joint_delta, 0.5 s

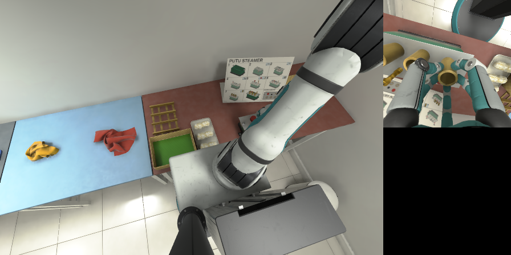R joints 56 23 134 0 24 -105, 264 -309 184, -1 0 -100, 65 76 0, 34, tips 0 -24 146, 25 -8 146, 15 21 146, -15 20 146, -23 -7 147. Torso joints 812. Base. Camera 0 168 936, 42 -11 -90, -27 -96 0

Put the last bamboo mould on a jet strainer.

R499516498500486501485t500512494i483506492m490483490r509485491l518507491 B500500500
